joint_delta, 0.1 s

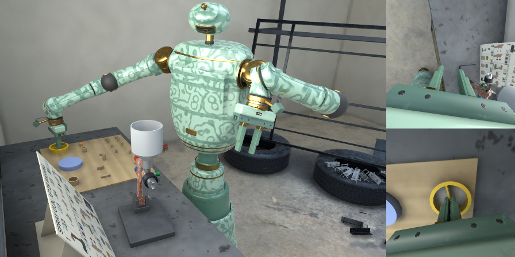R joints 51 54 -53 43 99 -87 19, 458 -587 34, 0 0 -100, -19 -98 0, 3. L joints 48 80 -26 121 -137 114 -132, 416 403 332, 34 0 -94, 72 -64 26, 34. Torso joints 401. Base. Camera 1143 758 708, -74 -56 -37, -61 79 4

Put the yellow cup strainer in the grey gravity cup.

R501511501521506487515497 L500500500500500500500500 B500500500
